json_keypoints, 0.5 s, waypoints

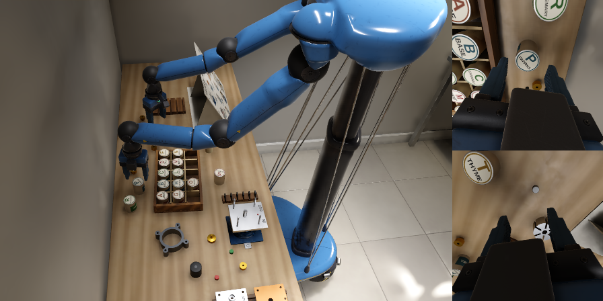R 654 -6 946, -1 0 -100, -45 -89 0, 59. L 613 314 932, 0 0 -100, 98 19 0, 59. Base. Camera 120 1154 2017, 13 -69 -71, -97 -23 5
{"right": {"points": [654.4, -5.7, 1066.2, 671.7, 29.5, 946.1, 635.9, -41.2, 946.3]}, "left": {"points": [613.2, 313.3, 1052.4, 652.2, 321.3, 932.5, 574.4, 306.2, 932.4]}, "base": [0.0, 0.0, 0.000]}

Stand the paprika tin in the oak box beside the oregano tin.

{"right": {"points": [653.9, -5.9, 1066.6, 671.3, 29.4, 946.5, 635.5, -41.4, 946.7]}, "left": {"points": [613.0, 312.6, 1013.2, 651.8, 321.7, 893.2, 574.4, 304.4, 893.1]}}
